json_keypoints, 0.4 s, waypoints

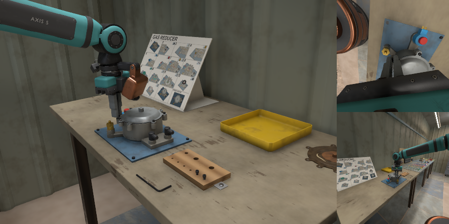R 640 -46 83, 0 0 -100, 95 32 0, 6. Base. Camera 194 -791 383, 62 70 -34, 74 -68 -5
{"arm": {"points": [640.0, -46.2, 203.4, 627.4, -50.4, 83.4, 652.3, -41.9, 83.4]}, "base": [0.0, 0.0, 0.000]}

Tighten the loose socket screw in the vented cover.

{"arm": {"points": [640.7, -46.6, 203.0, 628.7, -49.3, 83.0, 651.6, -44.4, 82.9]}, "base": [0.0, -0.1, 0.000]}
